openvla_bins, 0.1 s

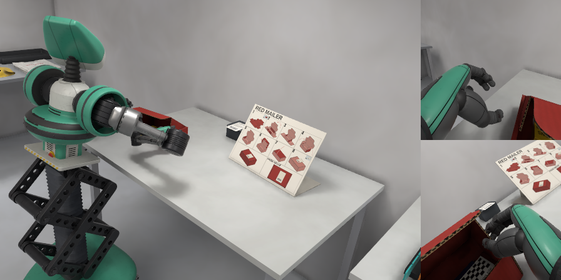R -197 -55 1906, 29 -11 95, 95 -10 -30, 0, tips 16 38 124, 23 54 125, 6 49 124, -10 43 56, -22 42 51. L -440 -168 2036, 63 44 64, 17 73 -66, 48, tips 15 -15 124, 23 -78 125, 6 -78 125, -10 -40 66, -21 -39 59. Base. Camera 858, 6 -91 -42

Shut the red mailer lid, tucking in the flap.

128 128 128 128 128 128 0 128 128 128 128 128 128 128 128 128 128 128 128 128 128 128 129 124 131 126 127 142 128 128 128 128 128 128 128 128 128 128 128 128 128 128 128 128 128 128 128
